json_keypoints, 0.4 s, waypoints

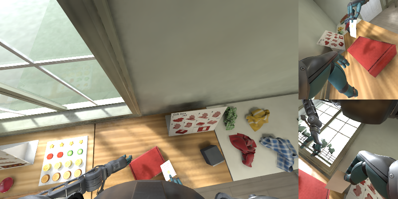R -8 -136 214, 69 34 -64, 58 27 77, 0, tips 16 39 124, 17 49 125, 6 45 63, -10 43 56. L 74 178 172, 13 5 -99, -31 95 1, 78, tips 15 0 125, 23 -93 126, 6 -93 125, -10 -40 66. Base. Head 0 69. Camera 216 0 965, 36 0 -93, 0 -100 0
{"right": {"points": [-91.3, -176.7, 290.6, -14.2, -139.0, 206.0, -2.7, -133.5, 221.4], "thumb": [15.7, 39.0, 123.7], "index": [17.4, 49.5, 125.0], "middle": [6.1, 44.6, 63.2], "ring": [-10.0, 43.2, 55.9]}, "left": {"points": [58.5, 171.9, 291.3, 58.6, 224.4, 172.8, 89.3, 131.4, 172.1], "thumb": [15.3, -0.4, 124.5], "index": [23.4, -93.2, 125.9], "middle": [6.3, -93.5, 125.4], "ring": [-9.9, -40.5, 65.8]}, "base": [0.0, 0.0, 0.000], "head": [0.000, 1.199]}

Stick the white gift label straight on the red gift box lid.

{"right": {"points": [-67.3, -95.6, 275.9, 7.5, -54.8, 190.8, 18.9, -48.7, 206.1], "thumb": [18.3, 49.1, 120.4], "index": [18.8, 39.7, 121.1], "middle": [6.1, 44.6, 63.1], "ring": [-10.0, 43.3, 55.9]}, "left": {"points": [58.5, 172.1, 291.2, 58.5, 224.7, 172.7, 89.4, 131.3, 172.1], "thumb": [15.3, -0.2, 124.8], "index": [23.4, -93.4, 125.8], "middle": [6.3, -93.6, 125.4], "ring": [-9.9, -40.5, 65.9]}, "base": [0.0, -0.2, 0.000], "head": [0.000, 1.198]}
